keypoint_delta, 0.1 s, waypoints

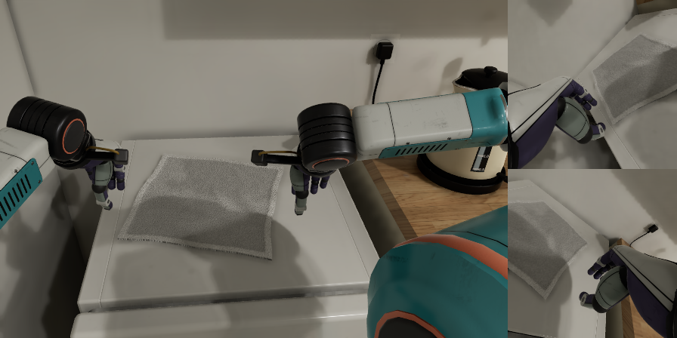R 95 473 575, 0 100 2, 6 -2 100, 37, tips 15 20 122, 21 72 123, 4 72 123, -12 73 120, -28 74 108. L -234 475 579, 0 100 1, -6 1 -100, 36, tips 15 -21 122, 21 -72 123, 4 -72 123, -12 -73 120, -28 -74 108. Camera 603, 2 58 81, 100 -3 0

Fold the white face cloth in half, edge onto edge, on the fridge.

R481529488500499518499499483t501508497i500494499m500496499r500500500l500500500 L495528507501501520500501483t501491497i500506499m500504499r500500500l500500500
